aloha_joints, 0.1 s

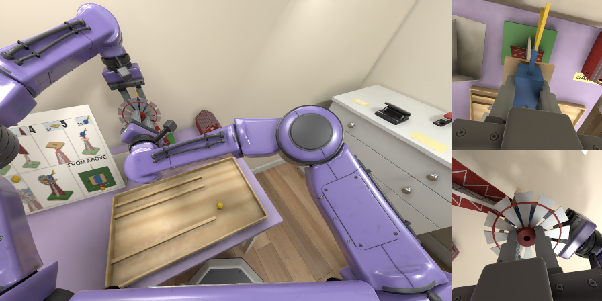R joints 118 -15 71 85 0 81 143, 531 256 229, 92 39 0, -23 55 81, 25. L joints 130 29 53 55 -12 -122 83, 605 288 230, 0 -1 -100, 39 -92 0, 33. Torso joints 581. Base. Camera 129 -2 516, 67 -2 -74, -3 -100 0
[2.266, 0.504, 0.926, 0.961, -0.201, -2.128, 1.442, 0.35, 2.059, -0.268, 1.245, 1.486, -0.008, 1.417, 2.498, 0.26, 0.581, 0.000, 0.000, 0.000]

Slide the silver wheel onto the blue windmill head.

[2.263, 0.503, 0.926, 0.958, -0.200, -2.129, 1.440, 0.25, 2.042, -0.280, 1.244, 1.444, -0.005, 1.390, 2.495, 0.00, 0.581, 0.000, 0.000, 0.000]
